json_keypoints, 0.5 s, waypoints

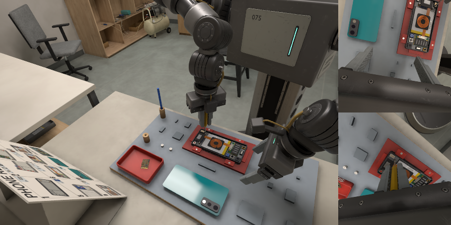R 478 0 87, 0 1 -100, -89 45 0, 13. L 526 198 101, 11 -45 -88, -96 -26 1, 94. Camera 849 308 552, -45 -61 -65, -74 66 -10
{"right": {"points": [477.8, -0.5, 207.2, 493.3, -7.4, 87.2, 463.4, 7.7, 87.2]}, "left": {"points": [512.7, 252.6, 206.6, 471.2, 183.1, 101.4, 580.8, 213.0, 99.7]}}

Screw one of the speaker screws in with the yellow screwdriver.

{"right": {"points": [476.8, 1.9, 205.0, 475.5, -7.4, 84.9, 478.6, 12.4, 85.0]}, "left": {"points": [513.0, 252.5, 206.6, 471.5, 183.0, 101.4, 581.0, 212.9, 99.7]}}
